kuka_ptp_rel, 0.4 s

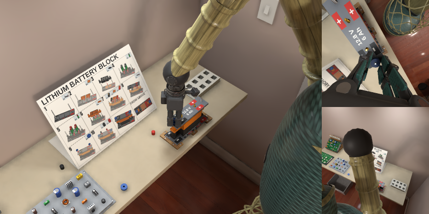R joints 154 -12 12 130 14 -23 161, 544 -87 973, 0 0 -100, -37 93 0, 26. Torso joints 643. Camera 238 683 1964, 28 -60 -75, -91 -42 0

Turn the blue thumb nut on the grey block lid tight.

PTP_REL {A1 -0.48, A2 6.73, A3 3.78, A4 0.04, A5 -19.41, A6 -0.59, A7 -21.42}
GRIP(32.9)
